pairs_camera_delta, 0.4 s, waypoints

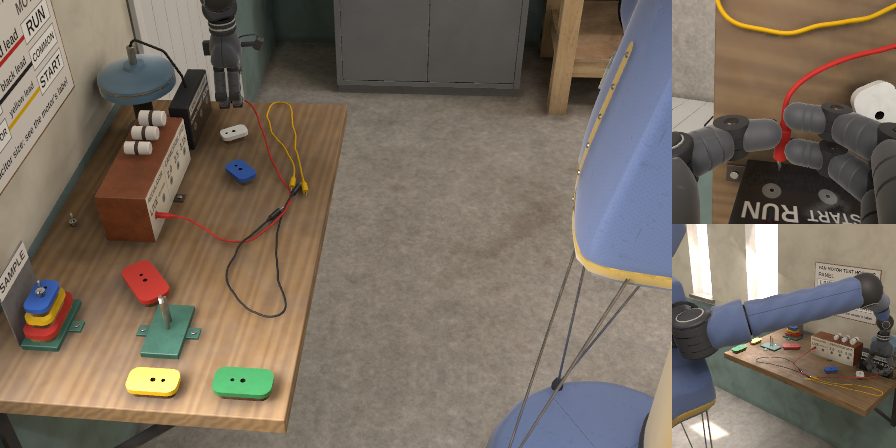R -236 -285 1934, 6 78 63, -2 63 -78, 1, tips 0 -13 159, 15 9 160, -15 12 161. Base. Camera 1057, -4 -77 -64

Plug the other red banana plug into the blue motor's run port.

position x=-3 y=-1 z=+0 rotation rx=+0.4 ry=-0.1 rz=+0.3 grip=-1 thumb thumb_x=+0 thumb_y=+16 thumb_z=-11 index index_x=+0 index_y=-12 index_z=-7 middle middle_x=+0 middle_y=-14 middle_z=-8 | base forward=+0 left=+0 turn_left=+0.0
